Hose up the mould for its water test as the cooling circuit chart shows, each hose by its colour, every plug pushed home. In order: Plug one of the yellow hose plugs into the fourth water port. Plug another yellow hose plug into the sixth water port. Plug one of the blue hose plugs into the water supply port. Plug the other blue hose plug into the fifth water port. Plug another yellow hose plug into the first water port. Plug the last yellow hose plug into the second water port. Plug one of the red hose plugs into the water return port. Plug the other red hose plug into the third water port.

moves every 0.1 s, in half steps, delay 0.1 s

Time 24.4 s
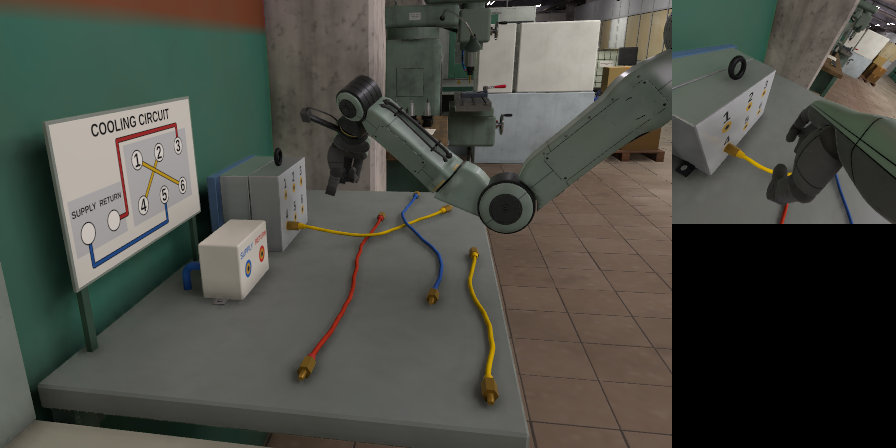C517 R499574550475597504515500599027t522525629i522588630m508553589r487549579e579568493

R524486495
R516492498
R509496499
hold
hold
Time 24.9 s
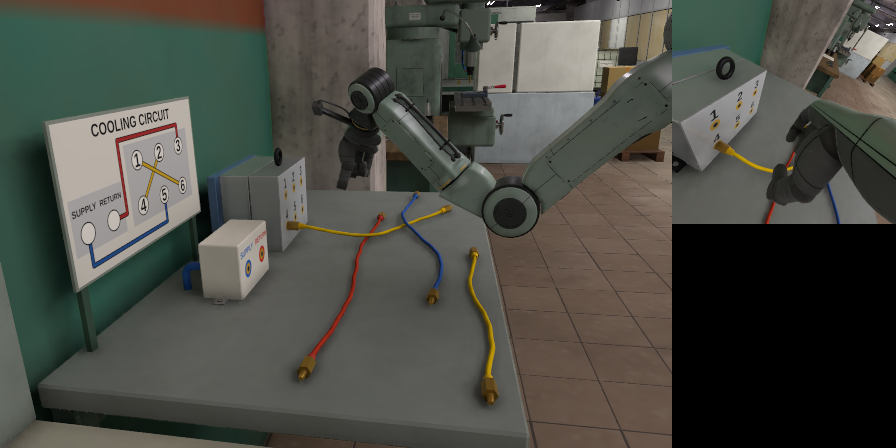C517 R504572549476597503515500599027t522525629i522588630m508553589r487548580e581570493

hold
B500500496
B500500485
B500500469
R503500503 B500500457
B500500452
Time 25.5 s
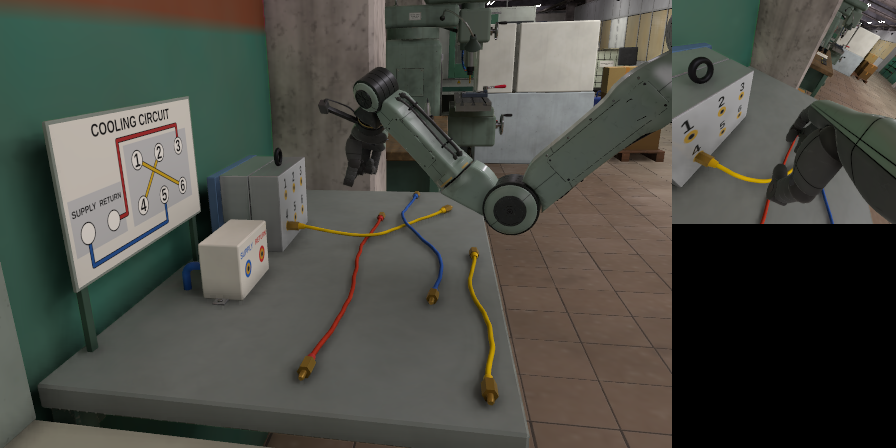C517 R510572559476597505521500598027t522525629i522588630m508553589r487548580e583570496

B500500455
B500500463
B500500475
B501500488
R499498497 B505500489
